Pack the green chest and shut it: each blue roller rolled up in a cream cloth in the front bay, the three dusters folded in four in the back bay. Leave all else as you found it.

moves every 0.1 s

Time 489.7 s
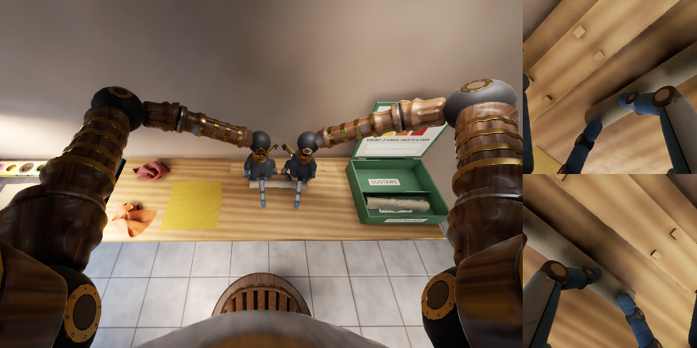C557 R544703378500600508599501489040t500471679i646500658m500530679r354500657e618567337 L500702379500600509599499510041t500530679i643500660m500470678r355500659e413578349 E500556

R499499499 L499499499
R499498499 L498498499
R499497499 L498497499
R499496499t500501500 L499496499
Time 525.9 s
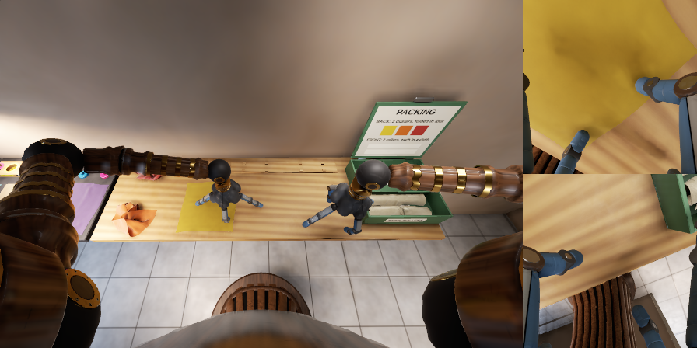C557 R576681324500600502532502405104t500438679i643500661m500562679r355500659e664573283 L466711347499600500504500600100t500560679i643500660m500441679r355500659e373597325 E500556

R499502491501502500500t500505500m500495500 L529502493
R499502491501502500500t500505500 L531502494
R499501491501502500500t500501500i500500499 L532502494m498496501
R499501491501502500500t500501500i501500498 L532502494
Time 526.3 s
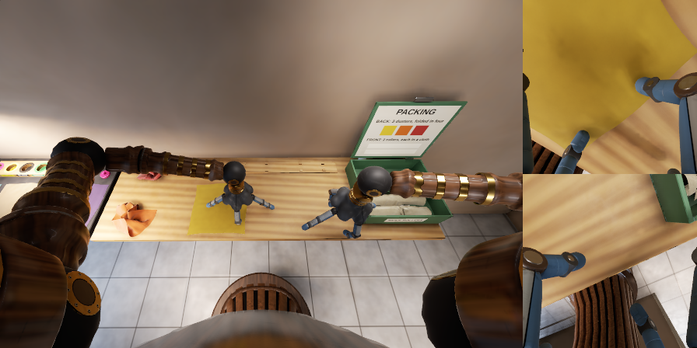C557 R576682321500600504529504404096t500442679i643500660m500557679r354500658e665575280 L479711344499600500504500600100t500560679i643500660m500440679r355500659e382601330 E500556

R498502490501502500500i502500498m500499500 L533502493
R498502490501502500500t500502500i503500497m500498500r501500500 L533502493
R499502490501503500500t500503500i505500496m500496500r500500499 L533502493
R499502490t500505500m500496500r499500499 L533502493
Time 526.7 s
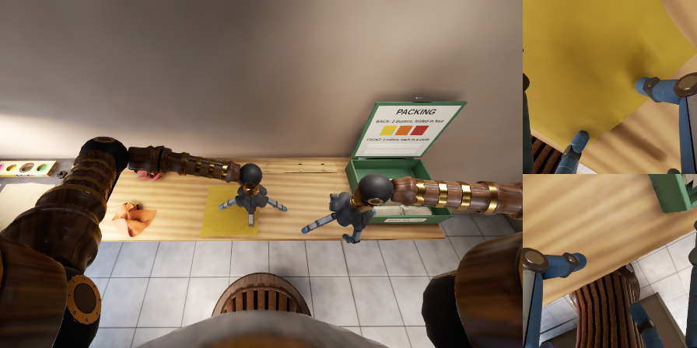C557 R575683317500600505525505403091t500444679i642500661m500555679r356500658e666577276 L493711342499600500504500600100t500560679i643500660m500440679r355500659e394605334 E500556

R498502489500502500500t500501500i504500497m500498500r499500500 L531502493
R498502490501502500500t500501500i503500497m500499500r499500500 L531502494
R498502491501502500500t500504500m500496500 L530502494501500499500
R498501492501502500500t500502500i500500499m500498500r501500501 L529502494t500500501
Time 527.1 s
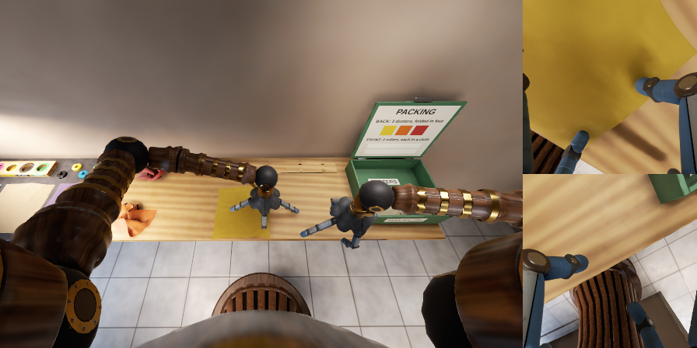C557 R575685313500600506523506403084t500448679i645500658m500552679r354500658e666580273 L506711340499600500504500600100t500560679i643500660m500440679r355500659e406609338 E500556

R498501492501502500500i501500499r500500499 L527502494m499497502
R499501493501502500500t500504500m500497500 L525502494
R499501493501502500500t500501500i500500501m500498500r501500500 L523502495
R499501494501502500500i501500500r497500497 L521503496t500501500
